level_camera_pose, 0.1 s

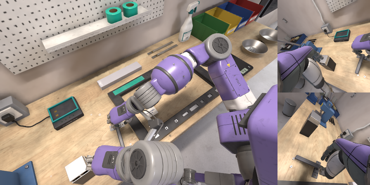R -85 572 240, -3 99 14, -97 0 -23, 22, tips 16 33 122, 21 67 124, 4 72 124, -12 75 122. L -80 448 70, 0 100 0, 99 0 -17, 96, tips 15 12 123, 21 -106 124, 4 -106 125, -13 -107 122. Camera 692, -2 82 57, 100 2 0
R479643310497599514403500477022t500500500i500500500m500500500r500500500 L480612268500600500599500483096t500500500i500500500m500500500r500500500

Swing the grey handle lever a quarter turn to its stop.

R473654305494599516405500467040t499486503i500508502m500503501
